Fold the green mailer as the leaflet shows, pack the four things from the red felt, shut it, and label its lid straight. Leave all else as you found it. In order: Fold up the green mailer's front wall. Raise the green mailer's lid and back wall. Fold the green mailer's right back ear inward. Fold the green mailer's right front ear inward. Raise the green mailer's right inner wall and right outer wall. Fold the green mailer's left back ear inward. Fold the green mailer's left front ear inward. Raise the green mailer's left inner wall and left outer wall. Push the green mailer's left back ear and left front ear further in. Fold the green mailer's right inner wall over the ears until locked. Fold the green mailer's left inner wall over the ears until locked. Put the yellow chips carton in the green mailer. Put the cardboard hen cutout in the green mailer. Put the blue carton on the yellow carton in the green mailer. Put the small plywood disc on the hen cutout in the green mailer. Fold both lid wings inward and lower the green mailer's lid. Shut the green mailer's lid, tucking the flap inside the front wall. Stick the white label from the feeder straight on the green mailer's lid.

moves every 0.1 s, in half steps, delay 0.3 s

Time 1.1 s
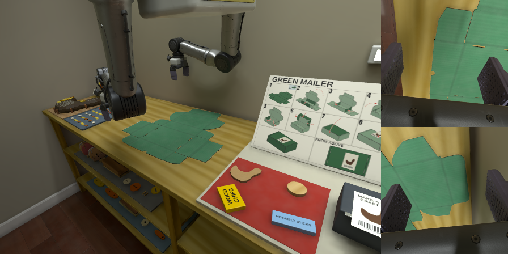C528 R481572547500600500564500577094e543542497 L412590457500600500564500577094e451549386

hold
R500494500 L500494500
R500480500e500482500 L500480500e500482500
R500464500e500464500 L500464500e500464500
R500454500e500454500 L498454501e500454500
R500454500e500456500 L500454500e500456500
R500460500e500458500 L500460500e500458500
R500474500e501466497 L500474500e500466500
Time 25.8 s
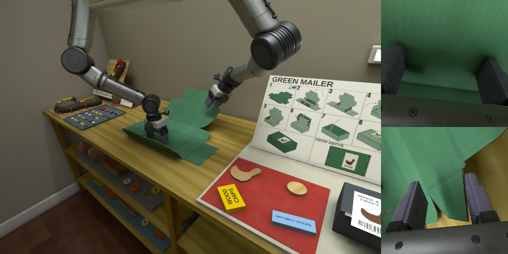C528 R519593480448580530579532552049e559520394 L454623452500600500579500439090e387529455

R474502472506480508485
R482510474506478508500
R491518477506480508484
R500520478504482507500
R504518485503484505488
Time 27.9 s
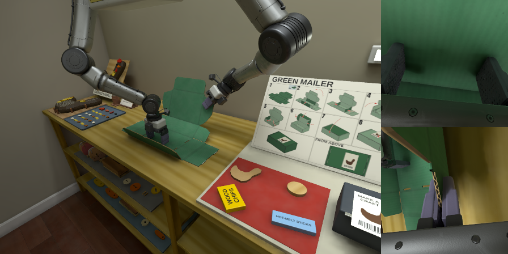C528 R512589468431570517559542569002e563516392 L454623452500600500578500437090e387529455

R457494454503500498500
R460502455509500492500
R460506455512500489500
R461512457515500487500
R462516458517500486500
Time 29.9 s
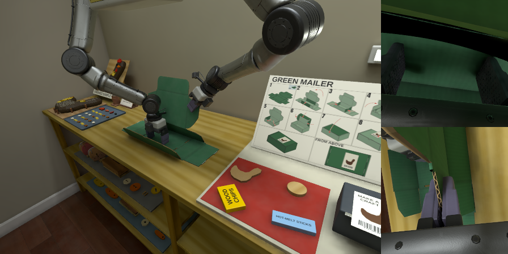C528 R498583452434572522561533572002e562510380 L454623452500600500578500437090e387529455

R548510518494500499505
R555514496495496489500
R562516477497494481500
R563516465499492477500
R559514462500492476500
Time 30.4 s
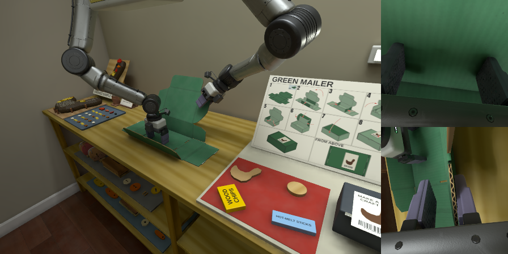C528 R509585460431571515559542569026e567511387 L454623452500600500578500437090e387529455

R546512471498494479500
R530508480498496487503
R515504490
R505502497
hold
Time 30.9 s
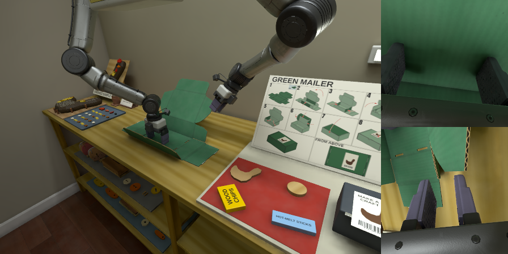C528 R523589453444582510562533572026e571505384 L454623452500600500578500437090e387529455

hold
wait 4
R501500502
hold
hold
hold
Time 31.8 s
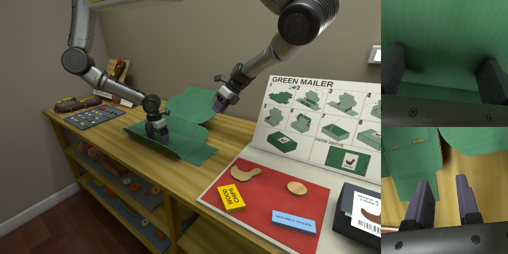C528 R525589452446584510562531572029e571504384 L454623452500600500578500437090e387529455

R501512497507508496485
R502526492512518489471
R502544484520532484500
R505558482527542479500
R504570481527542479500
R499574484525536480500
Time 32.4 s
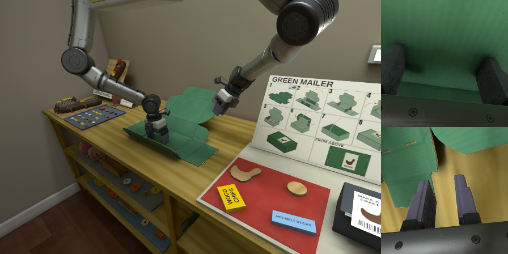C528 R525593451452585519569524568022e570504381 L454623452500600500578500437090e387529455

R484572498519518485500
R471564510513500487500
R462542519510484483500
R448520509512474482500
R444498492514468481500
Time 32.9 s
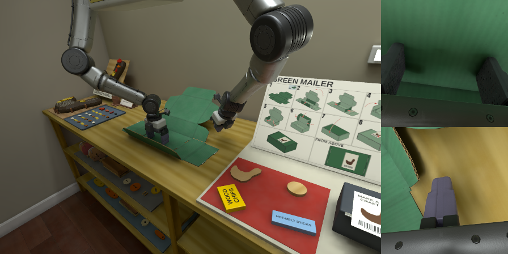C528 R523611448474584548587499549000e552511371 L454623452500600500578500437090e388529455

R444484478515466480500
R428482469512470485500
R428484479508476490500
R517506510498506504500 L500500500
hold
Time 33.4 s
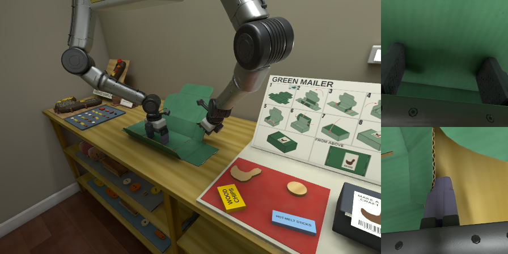C528 R508612446474582552569478569000e540515368 L454622452500600500578500437090e387529455

hold
R493500497
hold
hold
hold
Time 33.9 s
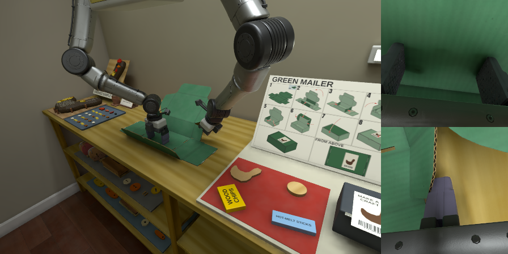C528 R510613447474582552571480568000e541516370 L453622452500600500578500437090e387529455

hold
L500498500
L500494500
L494490499
L490490500500502500500
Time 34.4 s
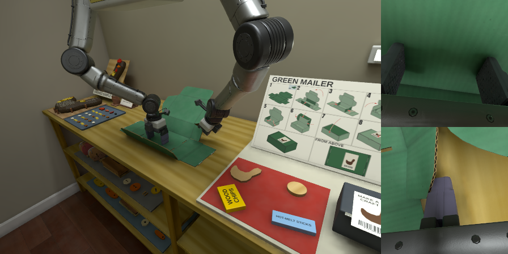C528 R510613447474582552571480568000e541516370 L454622452500600500578500437090e387529455

L481494496500504500500
L475498495500504500500
L475504495500504500500
L480508499500504500500
L488514501
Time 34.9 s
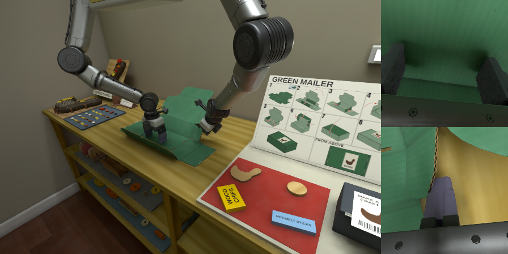C528 R510613447474582552571480568000e541516370 L451620452500600500577500436090e384528454

L496516501
L502514499
L502510499
L502512499
hold
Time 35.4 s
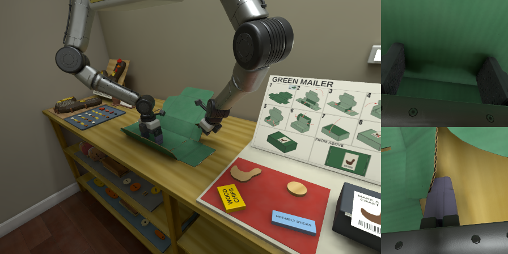C528 R510613447474582552571480568000e541516370 L447622451500600500575500434090e382527455

hold
R491498494501500497500
R479496490502498496500
R458492485504492495500
R445490487505488494500
R429492495504490495500
R425494510502494496500
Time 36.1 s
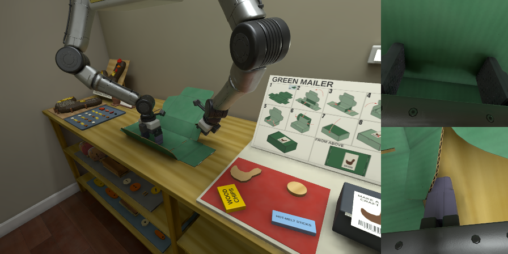C528 R508612446475582552570478568000e537515367 L447623451500600500575500434090e382527455

R428498529
R437502535
R453504541
R465506541
R480504531
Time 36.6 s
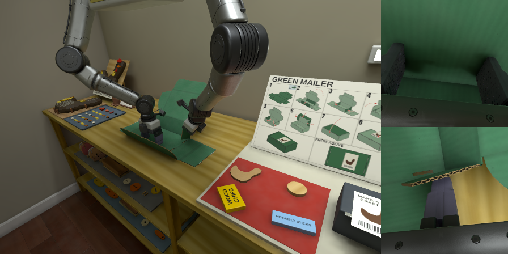C528 R490610447474581553564474572000e522519366 L448623451500600500576500435090e382527455

R491502511
R501498477497500502500
R509492446492500506500
R519488417485500506500
R524488404481500503500
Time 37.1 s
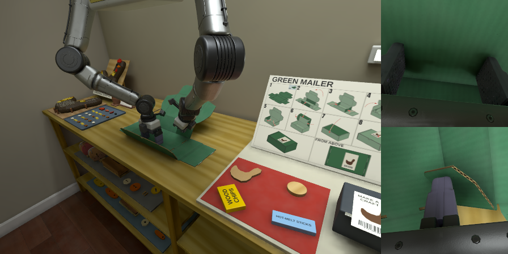C528 R483611454474581553564474572000e517521369 L448623451500600500576500435090e382527455

R528492396474502501500
R530494395469504497500e509452453
R527496397468502493500
R522500401470502489500
R517500426477502491500
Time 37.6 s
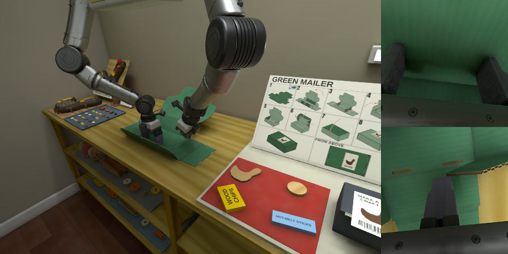C528 R489608431473588538566489574000e525510357 L448623451500600500576500435090e382527455

R510500450484500494500
R506500477
hold
hold
hold
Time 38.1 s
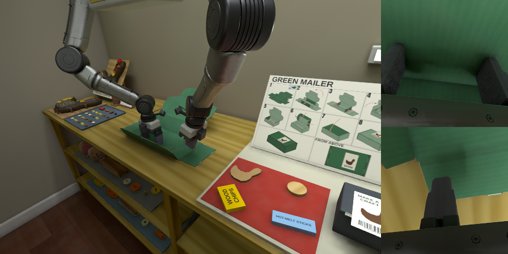C528 R494608412479596520566499575000e524503351 L448623451500600500576500435090e382527455

R492504488499500498500
R478510474
R459518453498500497500
R443522442498500497500
R434524448
R434524470501500502500
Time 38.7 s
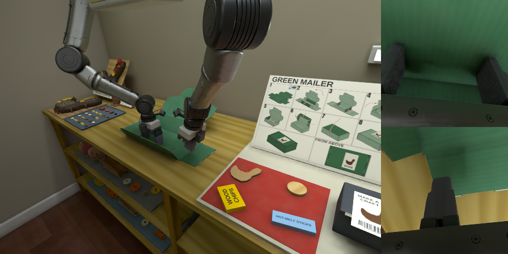C528 R491610407481596518566499575000e518502350 L448623451500600500576500435090e382527455

R440520507506500508500
R450514536511500512500
R475508556511500512500
R499502559510500510500
R524494561508500509500
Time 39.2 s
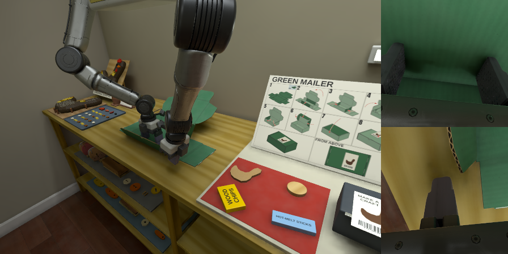C528 R474615401478595520566499575000e507505351 L448623451500600500576500435090e382527455

R533488562508500509500
R528486566510500510500
R516486566511500512500
R498488564511500512500
R478490561511500512500
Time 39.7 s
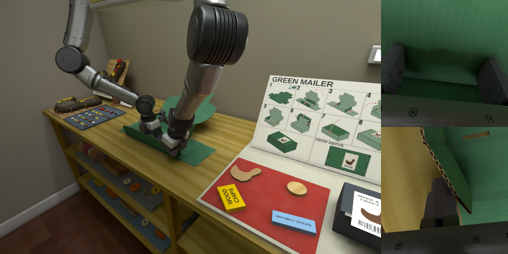C528 R476615416470591528566499575000e518511357 L448623451500600500576500435090e382527455

R462494550510500510500
R454500536507500507500
R457502522
R467500512501500502500
R491496504
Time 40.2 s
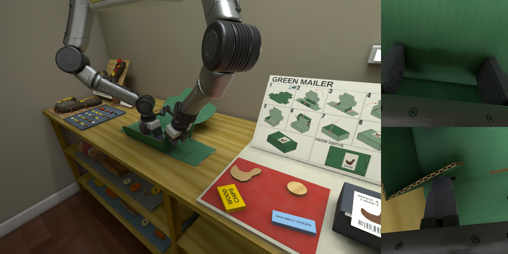C528 R471612431461585535566499575000e520517364 L448623451500600500576500435090e382527455

R512488504
R538476503
R556462503e541478482
R562448499498502497500e542468474
R557442495495504496500e537464470
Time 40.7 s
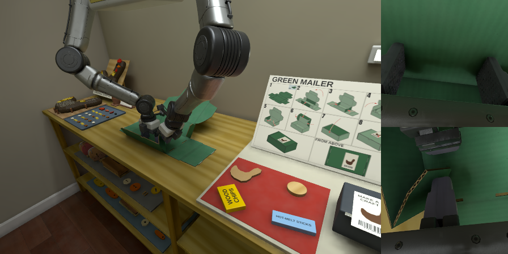C528 R467611434460584536566499575000e518518365 L448623451500600500576500435090e382527455

R553458488494512495500
R550482481490524492500
R546512471484542491500
R547536466482556491500
R547542459477566494500
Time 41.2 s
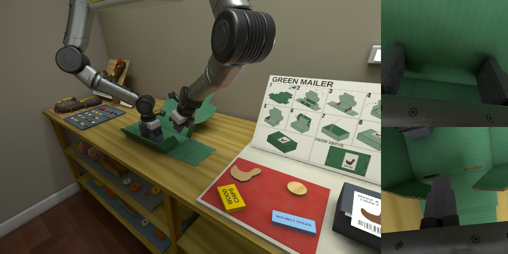C528 R483599433465587535571500571000e526509356 L448623451500600500576500435090e382527455

R550540456473572496500
R552534455470574499500
R549532455471574500500
R551530454471574500500
R549530455471574500500
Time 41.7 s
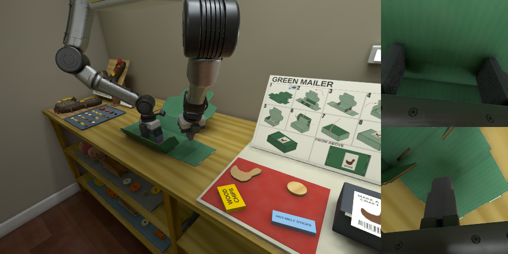C528 R496607423488595529597505523000e503505352 L448623451500600500576500435090e382527455

R546528457471572500500
R539526461474566501500e438522544
R530520470481550501500
R521512481488532501500
R510506490493516500500
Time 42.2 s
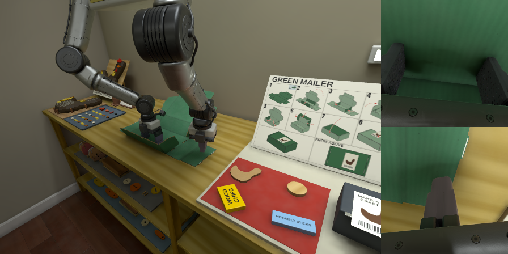C528 R508615412500600507590503457000e485509359 L448623451500600500576500435090e382527455

hold
hold
hold
R501504502
R503510501
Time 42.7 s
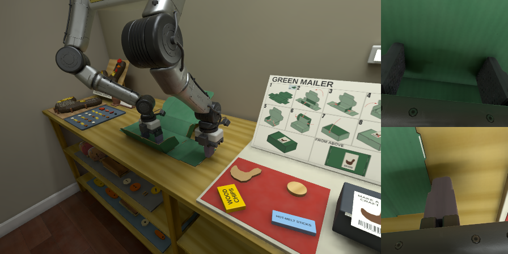C528 R512617408500600499579499439000e481510363 L448623451500600500576500435090e382527455

R503520501501498502500
R501524502
R501524504499500503500
R499518503499500503500
R498512504
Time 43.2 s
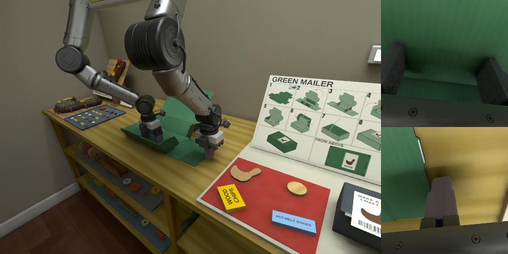C528 R512621409499600500580500440000e483513364 L448623451500600500576500435090e382527455

R495504506
R491502511
R488502511
R491502508
R496502505504500499500
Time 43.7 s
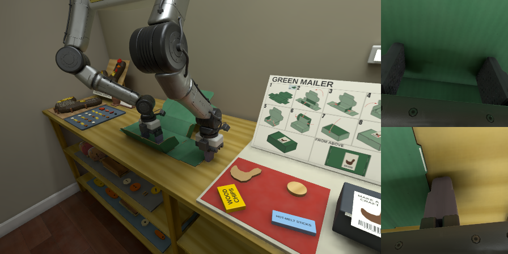C528 R511623410499600499580501440000e483514366 L448623451500600500576500435090e382527455

R496500505510500493500
R496496505518500488500
R496494505526502482500
R495490506531506481500
R492486506530512491500
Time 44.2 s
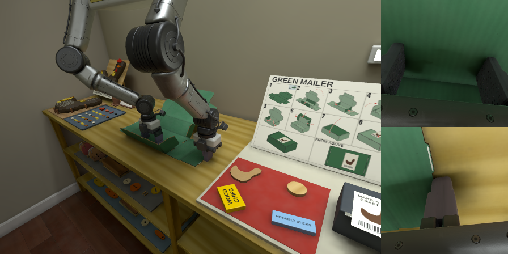C528 R511623411504600506580501439000e481513365 L448622451500600500576500435090e382527455

R492484506529516504500
R492486506523512520500
R493486507520506533500
R492484510515498543500
R492482510510492547500
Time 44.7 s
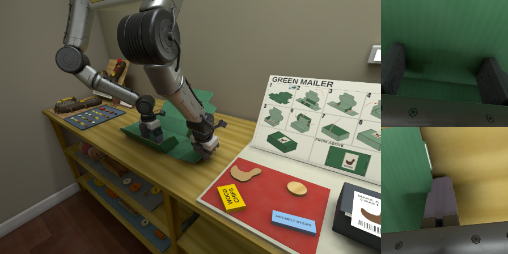C528 R509620411508595529573514433000e484508358 L448622451500600500576500435090e382527455

R490480510504486545500
R487478509499482544500
R485470510495478542500e622496519
R483462511493478539500
R478456515492480534500
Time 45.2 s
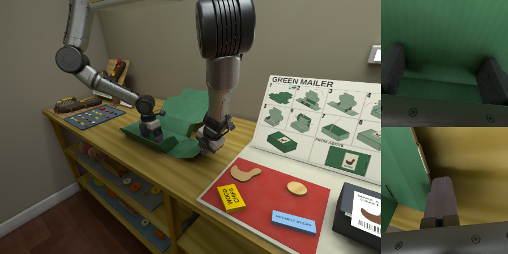C528 R507616413473590534567543439000e517506352 L448622451500600500576500435090e382527455

R476452519492482527500
R472452524497488517500
R468454531
R463458537504504495500
R457464544505510487500
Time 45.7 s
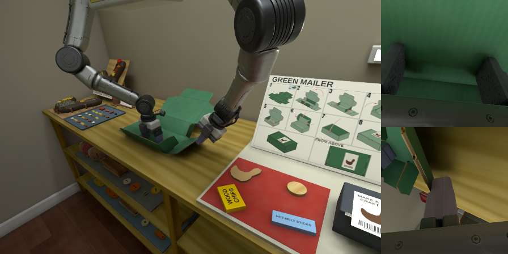C528 R501604417441579520561559447000e540504357 L448623451500600500576500435090e382527455

R454470546505512479500
R452474547504514473500
R452480547501512473500
R453486544498510475500
R463492537495506479500
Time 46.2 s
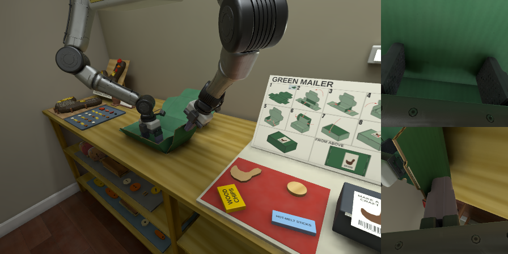C528 R490594428454585527564553445000e524505353 L448623451500600500576500435090e382527455

R472496526497504485500
R486498515499502491500
R495500506
R498500501
hold
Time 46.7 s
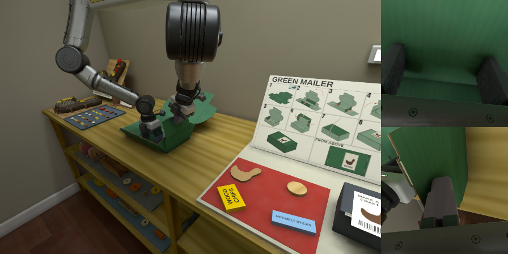C528 R481592436470591527569541440000e501507354 L448623451500600500576500435090e382527455

hold
R509502492
R519504482
R536510468
R548510457501500502500
R557504449
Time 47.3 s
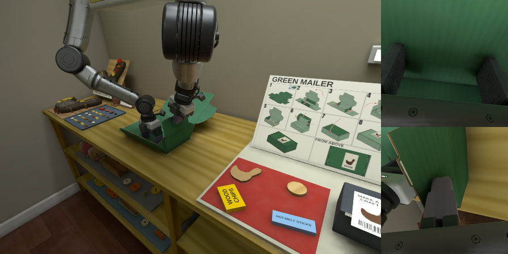C528 R482592435470591527569541440000e502506353 L448623451500600500576500435090e382527455

R557492449499500498511
R548472457493500493500
R535456469489498488523
R511452488482498481500
R492458506479500476522 L499508503500502500483
